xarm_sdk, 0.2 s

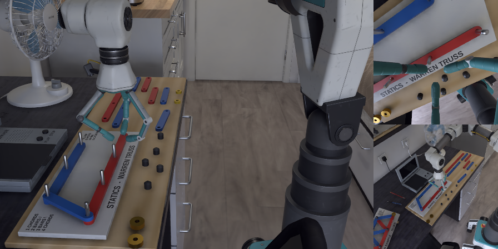R 492 -45 58, 0 1 -100, -96 -28 0, 31, tips 0 -22 167, 19 11 167, -19 11 167. Base. Camera 495 778 513, -16 -88 -44, -98 19 0
arm.set_servo_cartesian([492.4, -44.7, 58.5, -180.0, 0.4, -74.0])
arm.set_gripper_position(153)
arm.move_thumb(0.0, -22.3, 166.9)
arm.move_index(19.0, 11.3, 167.4)
arm.move_middle(-19.2, 10.7, 167.1)
base.move(0.0, 0.0, 0.0)

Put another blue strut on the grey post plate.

arm.set_servo_cartesian([453.4, -105.7, 58.4, -180.2, 0.0, -84.5])
arm.move_thumb(0.0, -22.9, 166.9)
arm.move_index(19.1, 11.3, 167.3)
arm.move_middle(-19.2, 10.4, 167.0)
base.move(0.0, 0.1, 0.0)
